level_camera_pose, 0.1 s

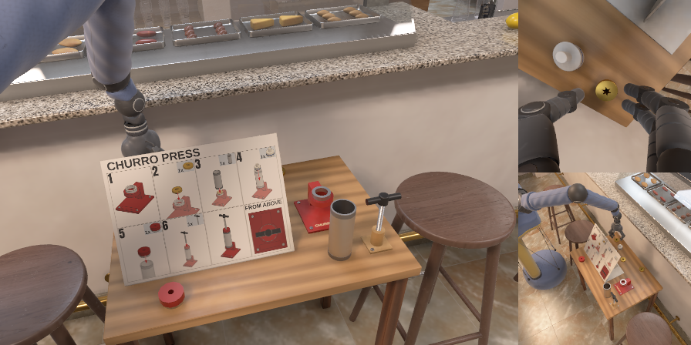R -357 698 958, 0 100 -1, -73 -1 -68, 65, tips 0 -46 176, 15 41 178, -15 41 178. Base. Camera 758, -3 57 82, 100 5 0
R411674489500600499427499432065t500500500i500500500m500500500 B500500500

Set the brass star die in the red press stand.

R411675489500600499427499432067i500503500m500503500
